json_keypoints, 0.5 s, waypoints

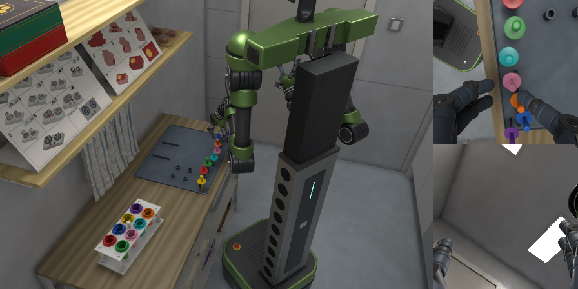R 303 -222 1352, 19 -1 98, -98 1 19, 126, tips 0 -75 146, 12 74 147, -12 74 147. L 383 130 957, 0 0 -100, 89 46 0, 28, tips 0 23 146, 12 -22 147, -12 -22 147. Base. Camera -854 968 2122, 64 -43 -63, -55 -83 1
{"right": {"points": [279.9, -221.0, 1233.8, 374.9, -222.4, 1337.3, 231.6, -221.3, 1365.7], "thumb": [0.0, -74.9, 145.6], "index": [11.5, 73.7, 146.7], "middle": [-11.5, 73.7, 146.7]}, "left": {"points": [382.8, 129.8, 1076.6, 404.1, 140.9, 956.6, 361.4, 118.6, 956.6], "thumb": [0.0, 23.0, 145.5], "index": [11.5, -22.3, 147.0], "middle": [-11.5, -22.2, 147.0]}, "base": [0.0, 0.0, 0.000]}

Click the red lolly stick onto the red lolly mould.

{"right": {"thumb": [0.0, -74.8, 145.6], "index": [11.5, 73.6, 146.8], "middle": [-11.5, 73.6, 146.8]}, "left": {"points": [382.9, 129.8, 1076.6, 404.1, 140.9, 956.6, 361.6, 118.8, 956.6], "thumb": [0.0, 22.6, 145.9], "index": [11.5, -21.4, 146.4], "middle": [-11.5, -21.3, 146.3]}, "base": [0.1, 2.3, 0.021]}
